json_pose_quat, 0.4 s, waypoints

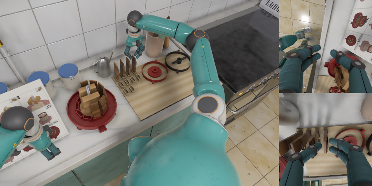R 531 -444 142, 0 -2 -100, -34 -94 2, 16, tips 0 -17 146, 12 16 147, -12 16 147. L 399 166 222, 2 -9 -100, 98 -19 4, 22, tips 0 20 145, 12 -19 147, -12 -19 146. Base. Camera 27 196 924, 33 -48 -81, -77 -63 6
{"right": {"position": [0.531, -0.444, 0.142], "rotation": [0.011, 0.985, -0.172, 0.004], "gripper": 0.016, "thumb": [0.000, -0.017, 0.146], "index": [0.012, 0.016, 0.147], "middle": [-0.012, 0.016, 0.147]}, "left": {"position": [0.399, 0.166, 0.222], "rotation": [0.040, 0.771, 0.636, -0.019], "gripper": 0.022, "thumb": [0.000, 0.020, 0.145], "index": [0.012, -0.019, 0.147], "middle": [-0.012, -0.019, 0.146]}, "base": [0.000, 0.000, 0.000]}

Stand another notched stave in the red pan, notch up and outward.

{"right": {"position": [0.530, -0.445, 0.137], "rotation": [0.011, 0.985, -0.172, 0.003], "gripper": 0.010, "thumb": [0.000, -0.012, 0.146], "index": [0.012, 0.011, 0.147], "middle": [-0.012, 0.011, 0.147]}}
